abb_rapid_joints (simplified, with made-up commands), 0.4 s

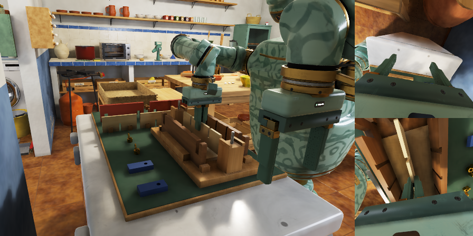R joints 114 10 -95 99 -112 104 -39, 443 20 96, -1 0 -100, 100 8 -1, 5. L joints 114 71 -83 104 149 -135 1, 468 393 166, -1 0 -100, 100 9 -1, 88. Torso joints 234. Base. Camera 740 632 347, -32 -89 -32, -94 33 4
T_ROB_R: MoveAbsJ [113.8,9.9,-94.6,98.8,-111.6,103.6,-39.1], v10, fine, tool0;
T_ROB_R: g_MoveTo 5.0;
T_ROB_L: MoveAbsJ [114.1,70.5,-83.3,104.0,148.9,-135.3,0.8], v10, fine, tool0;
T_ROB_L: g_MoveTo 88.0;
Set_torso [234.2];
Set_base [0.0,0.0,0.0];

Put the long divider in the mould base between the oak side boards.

T_ROB_R: MoveAbsJ [113.3,9.8,-94.9,98.9,-111.9,103.1,-38.9], v20, fine, tool0;
T_ROB_R: g_MoveTo 0.0;
Set_base [0.0,0.1,0.0];
